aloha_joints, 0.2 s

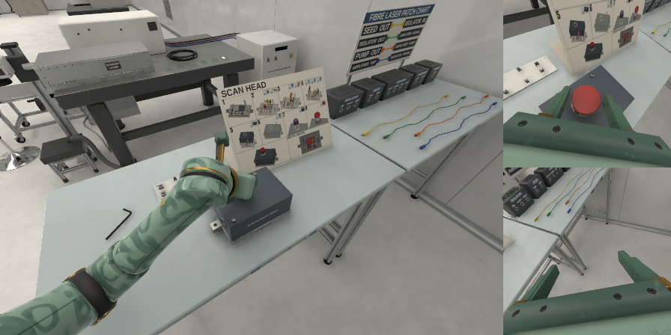R joints 77 106 -84 120 58 -46 -111, 431 -566 188, 72 -26 -65, -34 -94 0, 110. L joints 37 14 -42 122 45 -115 -107, 506 57 141, 71 -19 -68, -26 -97 0, 61. Torso joints 351. Base. Camera 144 5 532, 72 5 -69, 7 -100 0
[0.641, 0.238, -0.741, 2.123, 0.783, -2.001, -1.873, 0.56, 1.342, 1.857, -1.474, 2.086, 1.020, -0.800, -1.929, 1.00, 0.351, 0.000, 0.000, 0.000]

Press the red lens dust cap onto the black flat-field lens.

[0.640, 0.240, -0.742, 2.126, 0.783, -2.001, -1.873, 0.56, 1.342, 1.857, -1.475, 2.086, 1.019, -0.799, -1.929, 1.00, 0.351, 0.000, 0.000, 0.000]
